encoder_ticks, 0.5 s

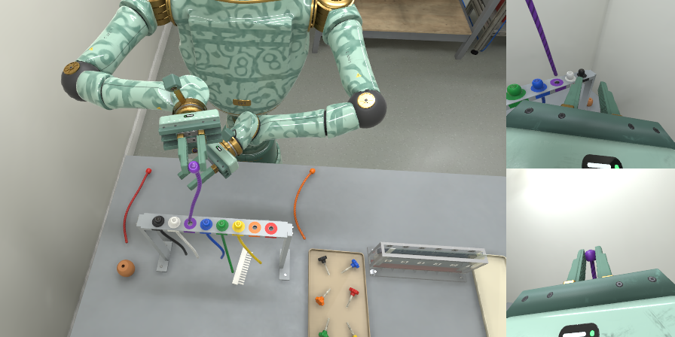R joints 87 26 -79 108 7 -77 -72, 599 -29 622, 94 24 26, 25 -97 0, 18. L joints 84 20 -107 109 -4 -56 -61, 496 -100 371, 70 -70 -14, -70 -71 -1, 30. Torso joints 444. Base. Camera 887 95 1109, -51 -4 -86, -7 100 0
3043,2349,1149,3277,2131,1175,1225,18,3002,2272,826,3293,1999,1411,1354,30,444,0,0,2048

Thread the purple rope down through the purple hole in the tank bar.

3034,2351,1146,3281,2120,1173,1230,0,3002,2272,826,3293,1999,1411,1354,30,444,0,0,2048
